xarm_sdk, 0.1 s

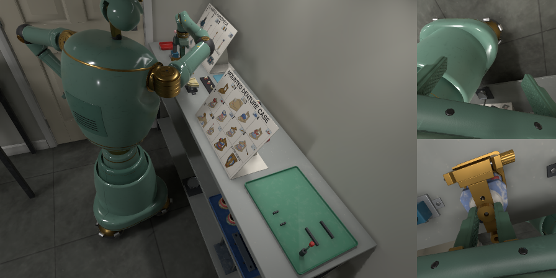R 582 -20 956, 1 -1 -100, -72 -69 0, 23. L 113 339 650, -8 -26 -96, 96 24 -15, 110. Base. Camera -638 -720 1744, 65 24 -72, 45 -88 11
right.set_servo_cartesian([581.7, -19.9, 956.5, -180.0, -0.7, -46.2])
right.set_gripper_position(181)
left.set_servo_cartesian([112.7, 338.8, 650.2, -171.4, 13.3, 105.8])
left.set_gripper_position(850)
base.move(0.0, 0.0, 0.0)

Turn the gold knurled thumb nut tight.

right.set_servo_cartesian([581.8, -19.2, 953.0, -180.0, -0.7, -74.2])
right.set_gripper_position(3)
left.set_servo_cartesian([113.0, 338.8, 650.1, -171.4, 13.3, 105.8])
